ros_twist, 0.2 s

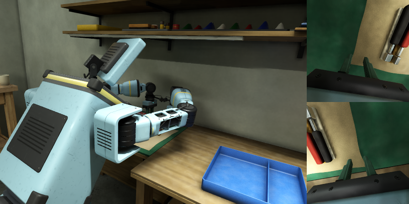R 642 -162 49, -4 6 -100, 100 -1 -4, 34. L 641 10 46, -4 -7 -100, -100 0 4, 34. Base. Camera -428 -712 513, 81 53 -27, 56 -83 5

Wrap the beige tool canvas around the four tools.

right_twist: {linear: {x: 0.003, y: 0.011, z: -0.058}, angular: {x: 0.00, y: 0.00, z: 0.00}}
right_gripper: {position: 0.034}
left_twist: {linear: {x: 0.000, y: 0.003, z: -0.054}, angular: {x: 0.00, y: 0.00, z: 0.00}}
left_gripper: {position: 0.034}
cmd_vel: {linear: {x: 0.000, y: 0.000}, angular: {z: 0.00}}
